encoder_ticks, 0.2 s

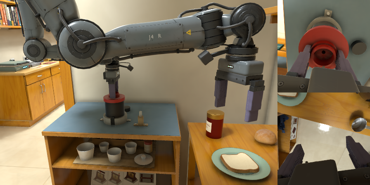R joints 22 8 7 79 23 -103 -32, 538 -384 1108, 0 0 -100, 0 -100 0, 94. L joints -5 3 -17 96 67 -91 105, 362 232 997, 0 0 -100, 43 90 0, 55. Torso joints 730. Base. Camera 155 -770 1298, 31 91 -28, 94 -33 -2
2297,2141,2127,2944,2314,881,1679,94,1992,2082,1856,3141,2807,1009,3241,55,730,0,0,2048

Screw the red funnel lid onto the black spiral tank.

2297,2141,2128,2943,2314,881,1679,94,1989,2065,1873,3131,2799,1026,3230,45,730,0,0,2048
